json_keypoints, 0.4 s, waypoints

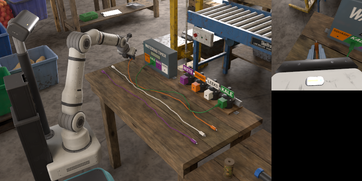R 588 369 914, 49 38 -78, 61 -79 0, 13. Base. Camera -128 -1329 1834, 33 77 -54, 90 -43 -7
{"arm": {"points": [529.1, 323.4, 1007.8, 578.4, 381.8, 913.8, 598.3, 356.0, 913.9]}, "base": [0.0, 0.0, 0.000]}

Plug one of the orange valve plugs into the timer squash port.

{"arm": {"points": [531.9, 313.7, 997.7, 602.5, 339.8, 903.7, 607.0, 320.3, 903.8]}, "base": [0.1, 0.0, 0.000]}
